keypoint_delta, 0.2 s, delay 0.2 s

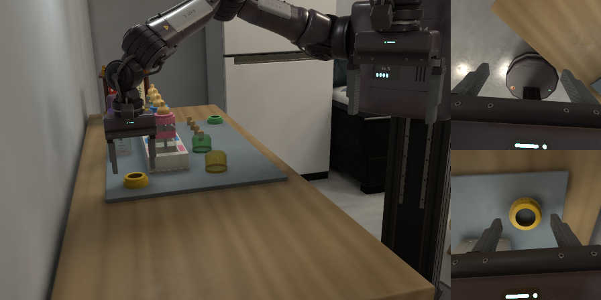R -220 325 939, 0 100 0, -96 0 -29, 73. L 254 154 669, 0 100 0, -77 0 63, 110. Base. Camera 384, -1 30 95, 100 3 0

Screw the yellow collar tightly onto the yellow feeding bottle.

R500529499501499500500499501 L500500500 B500500500
